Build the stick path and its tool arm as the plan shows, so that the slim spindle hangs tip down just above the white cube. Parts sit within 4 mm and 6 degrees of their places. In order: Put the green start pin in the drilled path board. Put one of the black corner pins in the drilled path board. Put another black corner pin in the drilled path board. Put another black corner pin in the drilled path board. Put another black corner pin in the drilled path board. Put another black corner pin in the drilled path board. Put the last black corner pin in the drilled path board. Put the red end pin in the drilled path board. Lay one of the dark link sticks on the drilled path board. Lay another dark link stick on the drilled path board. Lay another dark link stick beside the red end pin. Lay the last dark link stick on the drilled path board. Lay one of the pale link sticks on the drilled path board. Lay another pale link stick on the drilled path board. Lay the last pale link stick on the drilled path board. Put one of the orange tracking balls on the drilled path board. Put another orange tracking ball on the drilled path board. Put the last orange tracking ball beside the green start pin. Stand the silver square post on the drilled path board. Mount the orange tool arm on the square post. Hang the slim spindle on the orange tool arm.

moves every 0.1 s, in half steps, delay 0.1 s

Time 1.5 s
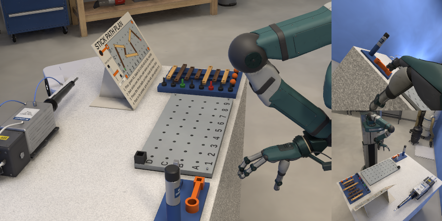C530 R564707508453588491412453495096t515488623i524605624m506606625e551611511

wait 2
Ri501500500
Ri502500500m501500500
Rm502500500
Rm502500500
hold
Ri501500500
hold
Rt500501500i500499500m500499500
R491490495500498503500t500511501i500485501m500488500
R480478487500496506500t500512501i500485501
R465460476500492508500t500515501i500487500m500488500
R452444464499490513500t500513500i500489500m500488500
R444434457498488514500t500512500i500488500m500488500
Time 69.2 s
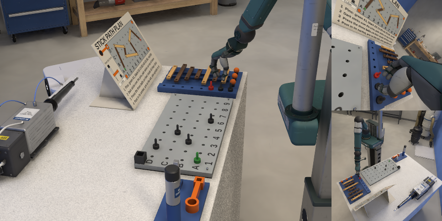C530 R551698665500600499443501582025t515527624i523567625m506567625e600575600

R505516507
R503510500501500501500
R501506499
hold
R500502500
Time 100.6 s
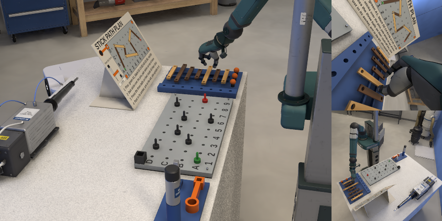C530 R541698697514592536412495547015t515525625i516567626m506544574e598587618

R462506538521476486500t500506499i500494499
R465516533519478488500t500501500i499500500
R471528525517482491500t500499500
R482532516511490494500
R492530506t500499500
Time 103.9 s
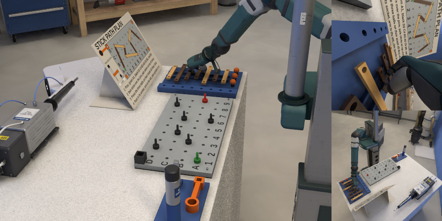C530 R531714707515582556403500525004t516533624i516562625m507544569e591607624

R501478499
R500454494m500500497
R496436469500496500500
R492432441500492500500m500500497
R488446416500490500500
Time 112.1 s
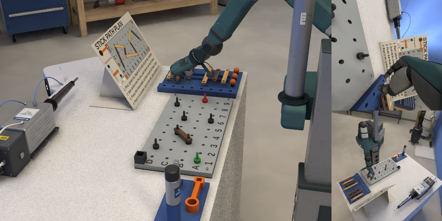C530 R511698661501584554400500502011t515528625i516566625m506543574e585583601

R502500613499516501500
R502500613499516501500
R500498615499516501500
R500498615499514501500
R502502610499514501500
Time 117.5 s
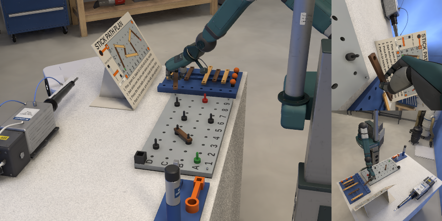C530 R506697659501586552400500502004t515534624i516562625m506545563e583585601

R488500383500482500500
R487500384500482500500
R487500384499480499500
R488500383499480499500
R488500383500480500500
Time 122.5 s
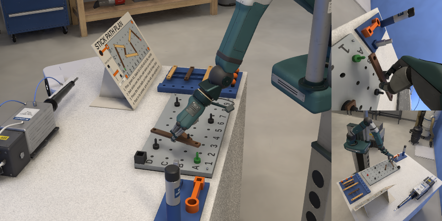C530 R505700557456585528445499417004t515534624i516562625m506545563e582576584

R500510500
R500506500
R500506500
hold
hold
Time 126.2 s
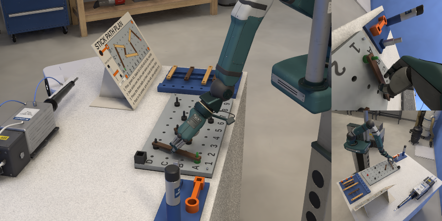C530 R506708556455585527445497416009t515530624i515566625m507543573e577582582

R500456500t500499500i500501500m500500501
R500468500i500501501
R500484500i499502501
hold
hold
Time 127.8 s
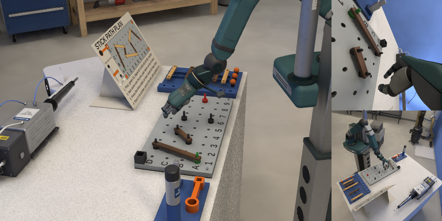C530 R501699597464585539424498435011t515528624i515565625m507543574e582576600

B500500418
B500500418
B499500419
B499500423
B500500427
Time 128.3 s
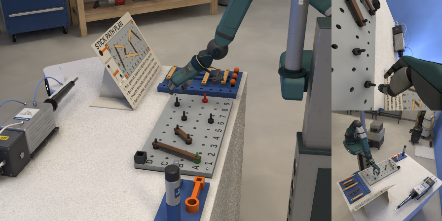C530 R508699639477585548408497460011t515528624i515565625m507543574e587576619

B500500434
B500500441
B500500450
R500500497 B500500460
B500500471
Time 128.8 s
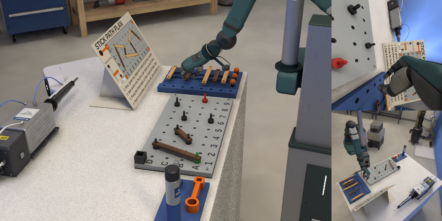C530 R520699666487585551402497480011t515528624i515565625m507543574e594576632

R499500499 B500500482
hold
R499498499 B504500502
B512500507
R501500501 B522500511
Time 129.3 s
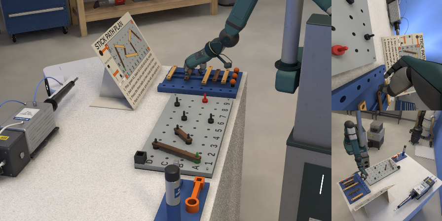C530 R524699673490585552401497485011t515528624i515565625m507543574e596576635

B530500515
B538501520
B545501524
B552501526
R501500501 B558501527
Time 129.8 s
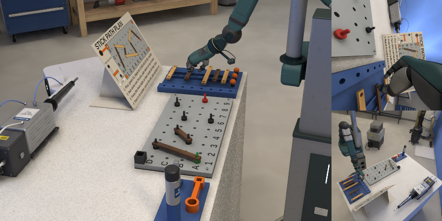C530 R527699682487585551402497479011t515528624i515565625m507543574e601576647

B563502531
B567502533
B570502533
R500500500500500500500 B573502533
B573502535
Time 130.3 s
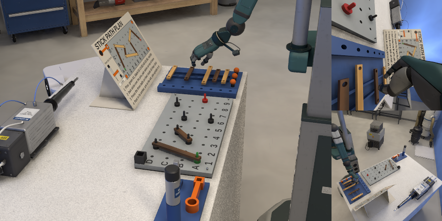C530 R531699698482585550405497469011t515528624i515565625m507543574e609576672

B574503535
B572503535
B570502532
B567502530
B563502530
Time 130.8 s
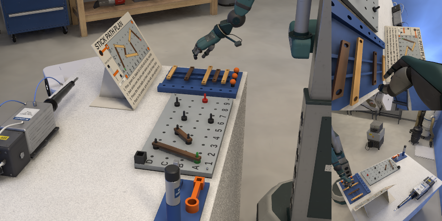C530 R534699720475585546410497456011t515528624i515565625m507543574e614576702

B558502528
B552501523
R500498500 B546501520
B538501518
R500500500 B529501514
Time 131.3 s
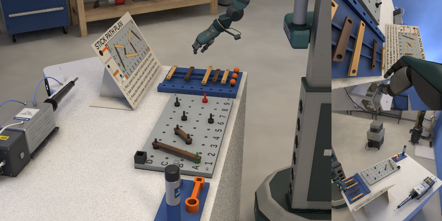C530 R534699735471585544415497448011t515528624i515565625m507543574e615576725

B521501509
B513500505
hold
hold
hold
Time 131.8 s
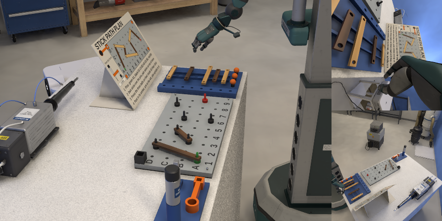C530 R534699739470585543416497446011t515528624i515565625m507543574e615576733

hold
hold
R497500494494504500500
R494498486487510499500
R489498482481516497500
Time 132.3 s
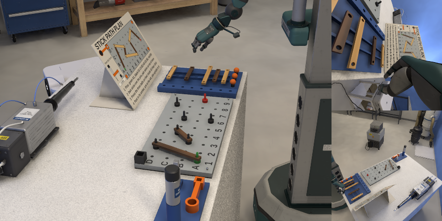C530 R533699738470586542415496448011t515528624i515565625m507543574e615576733

R489498479477518495500
R488498475473522494500
R485498472472524496500
R485498472472524496500
R485498472472524496500
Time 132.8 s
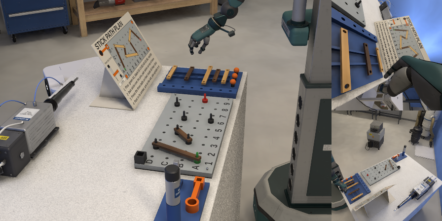C530 R531699732480594527407491464011t515528624i515565625m507543574e614577732

R485498472472524496500
R488500472473524494500
R488500472473524494500
R486500474473526494500
R485498472473526494500
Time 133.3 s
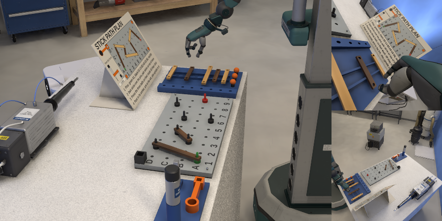C530 R527699723489599504401490491011t515528624i515565625m507543574e613578730

R486500474473526494500
R486502474474526495500
R488506475476526494500
R488512475479524494500
R491520478480520495500
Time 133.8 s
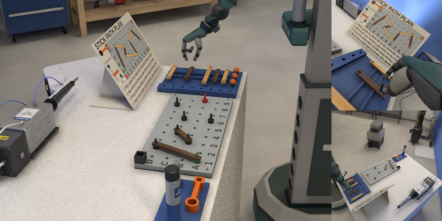C530 R523700716493598483401496516011t515528624i515565625m507543574e611581728

R494528486487514496500
R498530493493508499500
R500526497
R500518500
R500510500
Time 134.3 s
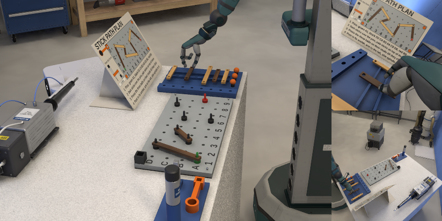C530 R522706713493597475403500525011t515528624i515565625m507543574e607586726

R500506500
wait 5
R501500501
hold
hold
hold
R500508492
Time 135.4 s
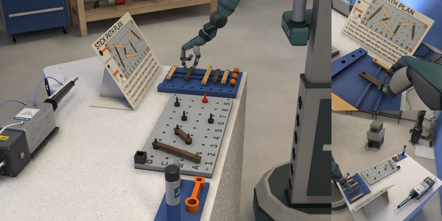C530 R522707713493597475403500525011t515528624i515565625m507543574e607587726

R499518486497500500500
R498526487
R498528496
R500520500
hold
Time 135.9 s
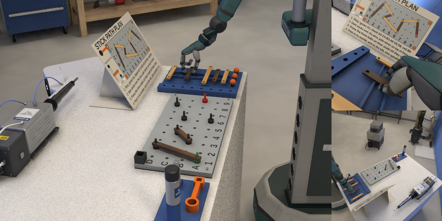C530 R522712711493596474403500525011t515528624i515565625m507543574e605590725

R500502500
R500500500
Rt500504500i501495500
hold
Ri500494500
Rt500499500i500498500
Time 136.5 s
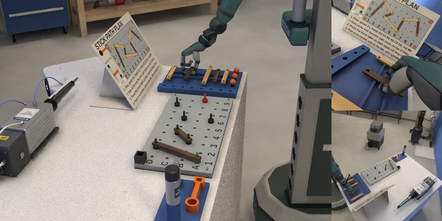C530 R522714711493596474403500525007t515531624i516562626m507543574e604591725

Rt500503499i500496498m500500499
Rt501508498i502492497m500500497
Rt501511497i501491497
Rm500500497
Rm500500497
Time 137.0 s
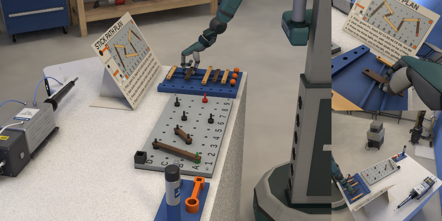C530 R522714711493596474403500525005t515531624i516560625m507543572e604591725

Ri502491497m500500497
Rm500500497
Rm500500497
hold
R500490500i501491497m500500497
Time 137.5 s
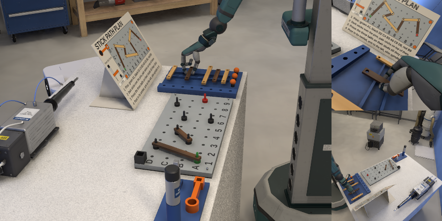C530 R522714711493596474403500525005t515532624i516560625m507544568e604591725

R500472500
R501450501m500500497
R503434500
R501436499
R500450500m500501499
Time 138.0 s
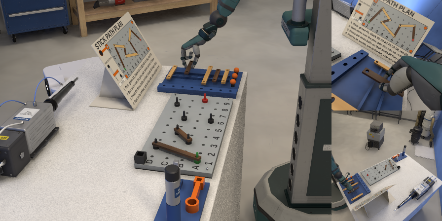C530 R522704711493596474403500525005t515532624i516560625m507544564e608585726

R500468500
R500486500
hold
hold
B499500499
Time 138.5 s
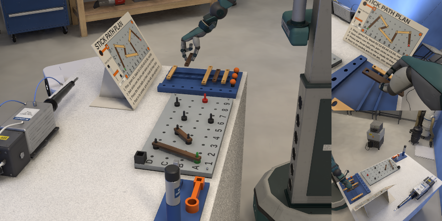C530 R522697711493596474403500525005t515532624i516560625m507545563e611580726

B496500499
B491500498
B486500496
B480500494
B476500493
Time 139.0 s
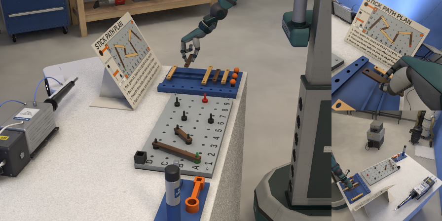C530 R521697708493596474403500526005t515532624i516560625m507545563e611581723

B471500492
B467500491
B462500490
B457501489
B453501488
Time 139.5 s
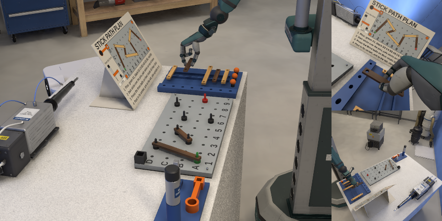C530 R520697695492596474404500529005t515532624i516560625m507545563e611581709

B450501488
B446501488
B442501487
B439501486
B436501485
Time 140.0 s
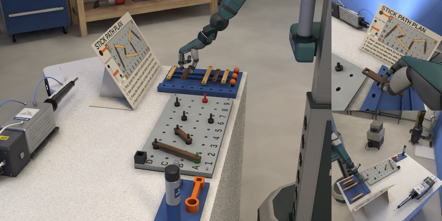C530 R518697677491596475406500533005t515532624i516560625m507545563e609581685

B433501484
B431501483
B429501482
B427501482
B425501482
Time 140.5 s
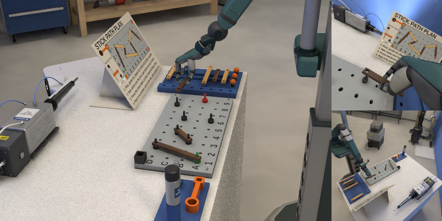C530 R513697649489596475408500539005t515532624i516560625m507545563e605581654

B424501481
B423501481
B422502481
B422502481
R500498503 B422501482
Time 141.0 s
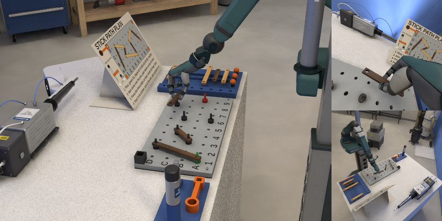C530 R506697621488596476411500546005t515532624i516560625m507545563e598581619

R499498499 B423501483
B423502481
R501500501 B424502480
B426501483
B428501484
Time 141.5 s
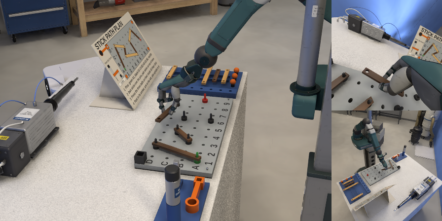C530 R498697595486596477414500551005t515532624i516560625m507545563e588580584

B429501482
B431501483
B434501484
B437501484
B440501485
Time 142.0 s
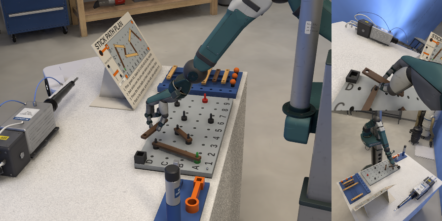C530 R487697567485596478418500557005t515532624i516560625m507545563e577580553

B443501487
B447501488
B450501488
B455501489
B459501491
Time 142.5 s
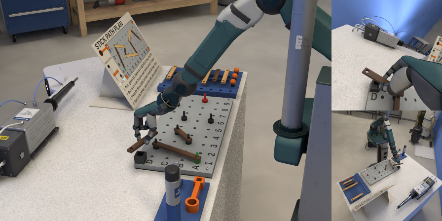C530 R479697550484596479420500561005t515532624i516560625m507545563e567580530

Rt502510498i501492498 B463501493
B468500493
B473500495
B478500495
B482500495
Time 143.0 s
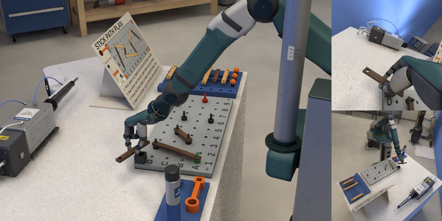C530 R472697537483596479422500563005t516533624i516561626m507545563e560580514

B487500496
B492500497
hold
hold
hold
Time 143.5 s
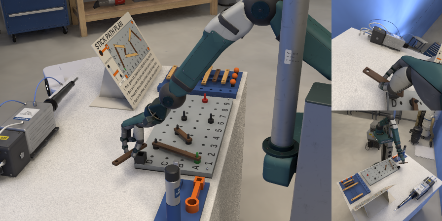C530 R470697534483596479423500564005t516533624i516561626m507545563e558580510

hold
R501500501
R509500519500504500500
R522500542500508500500
R532498565500514500500
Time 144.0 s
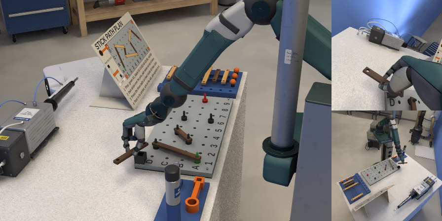C530 R471697535483596479423500564005t516533624i516561626m507545563e558580510

R542500582500518500500t500508497i501490497
R548500596500520500500
R550500603500520500500
R551500604500520500500
R551500601500520500500
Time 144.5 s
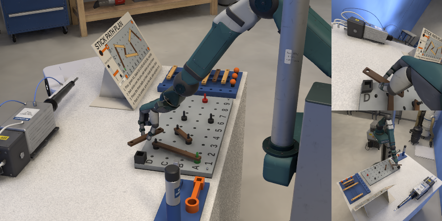C530 R482697559479596482436500577005t516532624i515561625m507545563e563580519

R551500601501520501500
R551500604501520501500
R551500604501518499500
R551500604501518499500
R554500604500520500500
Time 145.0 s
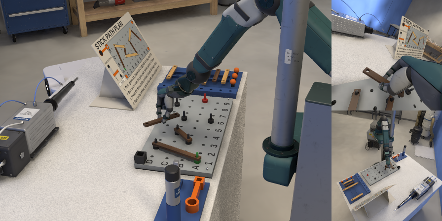C530 R495697586477596487450500587005t516532624i515561625m507545563e569581530

R554500604501520501500
R554498604501518501500
R552500603500518500500
R552500603500518500500
R552500603501516501500
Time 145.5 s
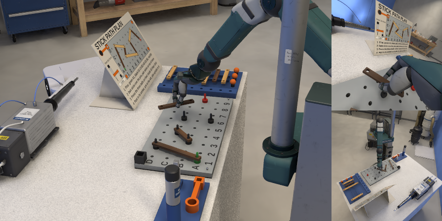C530 R506697609474596490465500593005t516532624i515561625m507545563e575586541

R552498603503516500500
R552500600500516500500
R546500592500514500500
R540502578501512501500
R529510554503508500500
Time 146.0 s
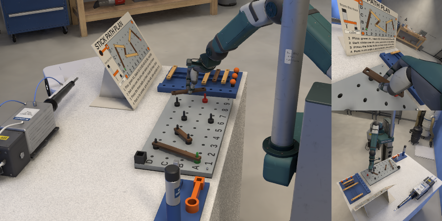C530 R519697637473596494479500598005t516532624i515561625m507545563e580595551

R518518530
R508520512
R504516504
R503510500
R501506499
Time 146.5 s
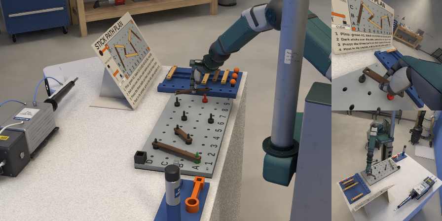C530 R522701643473596496482499598005t516532624i515561625m507545563e581601555

R500502500
hold
hold
R499500499
hold
hold
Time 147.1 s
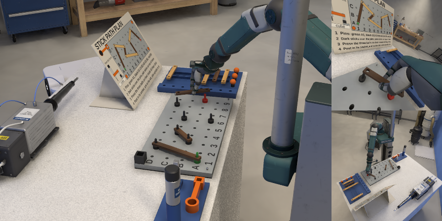C530 R523702643473596496482499598005t516532624i515561625m507545563e581601555

hold
R499500499
hold
Rt499508498
R501498499
R503498500
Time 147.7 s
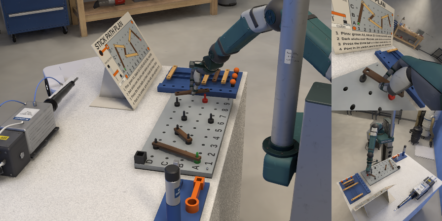C530 R522702643473596496482499598005t515532624i515561625m507545563e581601555

R500500500
R497502497500498500500
R493502496501496499500
R493500496
R496502496501496499500
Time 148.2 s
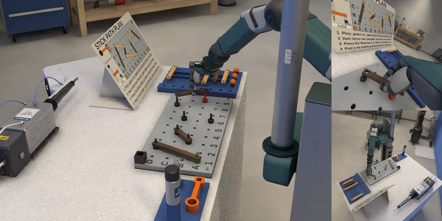C530 R522702642474596496480499598005t514532624i516560625m507545563e581601555

R499506499
R500510500t502509498
R500510500
R501508499
R501506499
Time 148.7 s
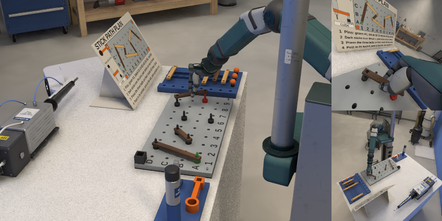C530 R521704642475597496479498598005t515532624i516560625m507545563e580603555

R501508499
R500510500
hold
R500502500
hold
